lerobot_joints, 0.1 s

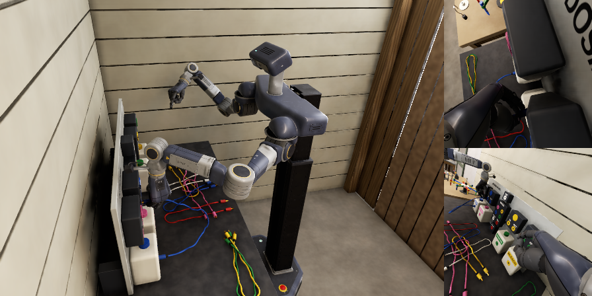R joints 82 69 -38 80 105 -103 -35, 404 -427 334, 12 32 -94, 76 58 30, 0, tips 33 78 94, 29 110 121, 6 41 64, -10 38 59, -22 37 54. L joints 37 92 -79 67 84 -98 142, 595 226 235, 30 -53 -79, 27 -75 60, 2, tips 5 -41 122, 24 -57 126, 7 -58 126, -10 -41 62, -21 -40 56. Torso joints 603. Base. Camera 567 1184 1014, -22 -83 -51, -97 24 2
{"right_j1.pos": 82.0, "right_j2.pos": 69.2, "right_j3.pos": -37.8, "right_j4.pos": 80.1, "right_j5.pos": 104.8, "right_j6.pos": -103.1, "right_j7.pos": -35.3, "right_grip.pos": 0, "right_thumb_x.pos": 32.6, "right_thumb_y.pos": 78.3, "right_thumb_z.pos": 94.3, "right_index_x.pos": 29.1, "right_index_y.pos": 109.7, "right_index_z.pos": 121.4, "right_middle_x.pos": 5.7, "right_middle_y.pos": 40.6, "right_middle_z.pos": 63.7, "right_ring_x.pos": -9.8, "right_ring_y.pos": 37.9, "right_ring_z.pos": 58.7, "right_little_x.pos": -22.1, "right_little_y.pos": 37.3, "right_little_z.pos": 54.3, "left_j1.pos": 37.4, "left_j2.pos": 92.0, "left_j3.pos": -79.3, "left_j4.pos": 67.0, "left_j5.pos": 84.3, "left_j6.pos": -97.8, "left_j7.pos": 142.4, "left_grip.pos": 2, "left_thumb_x.pos": 4.7, "left_thumb_y.pos": -40.6, "left_thumb_z.pos": 122.4, "left_index_x.pos": 24.0, "left_index_y.pos": -56.9, "left_index_z.pos": 126.3, "left_middle_x.pos": 6.5, "left_middle_y.pos": -57.6, "left_middle_z.pos": 126.4, "left_ring_x.pos": -9.8, "left_ring_y.pos": -40.8, "left_ring_z.pos": 62.2, "left_little_x.pos": -21.3, "left_little_y.pos": -39.9, "left_little_z.pos": 56.1, "t1.pos": 603.2, "forward.pos": 0.0, "left.pos": 0.0, "turn_left.pos": 0.0}

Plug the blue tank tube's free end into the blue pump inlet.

{"right_j1.pos": 81.6, "right_j2.pos": 69.3, "right_j3.pos": -38.0, "right_j4.pos": 79.5, "right_j5.pos": 104.6, "right_j6.pos": -102.9, "right_j7.pos": -35.6, "right_grip.pos": 0, "right_thumb_x.pos": 32.5, "right_thumb_y.pos": 78.6, "right_thumb_z.pos": 94.9, "right_index_x.pos": 29.1, "right_index_y.pos": 109.7, "right_index_z.pos": 121.4, "right_middle_x.pos": 5.7, "right_middle_y.pos": 40.6, "right_middle_z.pos": 63.6, "right_ring_x.pos": -9.8, "right_ring_y.pos": 37.9, "right_ring_z.pos": 58.7, "right_little_x.pos": -22.0, "right_little_y.pos": 37.3, "right_little_z.pos": 54.2, "left_j1.pos": 34.8, "left_j2.pos": 91.7, "left_j3.pos": -79.7, "left_j4.pos": 63.3, "left_j5.pos": 83.5, "left_j6.pos": -96.5, "left_j7.pos": 141.5, "left_grip.pos": 0, "left_thumb_x.pos": 16.0, "left_thumb_y.pos": -48.2, "left_thumb_z.pos": 121.7, "left_index_x.pos": 22.6, "left_index_y.pos": -50.5, "left_index_z.pos": 124.0, "left_middle_x.pos": 5.9, "left_middle_y.pos": -49.2, "left_middle_z.pos": 123.1, "left_ring_x.pos": -9.9, "left_ring_y.pos": -40.3, "left_ring_z.pos": 62.7, "left_little_x.pos": -21.0, "left_little_y.pos": -40.1, "left_little_z.pos": 55.8, "t1.pos": 603.1, "forward.pos": 0.0, "left.pos": 0.1, "turn_left.pos": 0.0}
